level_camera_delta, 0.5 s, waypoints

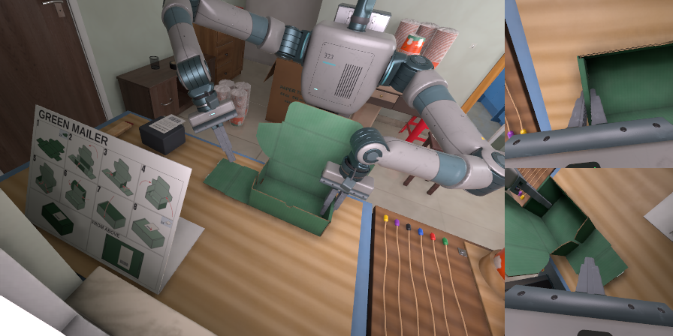R -8 467 559, 43 88 -17, -87 37 -32, 0. L 303 553 445, -4 100 1, -92 -4 38, 9. Base. Camera 585, 8 67 74, 99 -13 0

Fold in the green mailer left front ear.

R415533545532565472500 L502500499505500511492 B500500500
